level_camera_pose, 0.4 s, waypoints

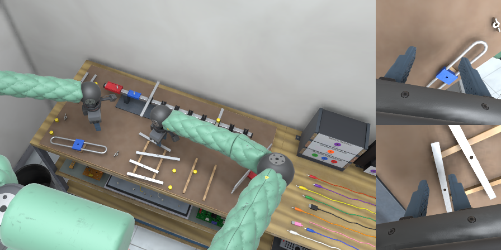R -23 1387 738, 1 100 0, -51 1 -86, 32. L -300 1322 789, 0 100 1, 19 1 -98, 68. Camera 1455, 6 86 51, 100 -7 0
R494847434501600500449501414032 L425831447500600501519501402068

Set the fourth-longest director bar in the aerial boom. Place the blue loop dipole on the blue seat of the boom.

R493850434500600500447500415032 L408840435500600500489500401068
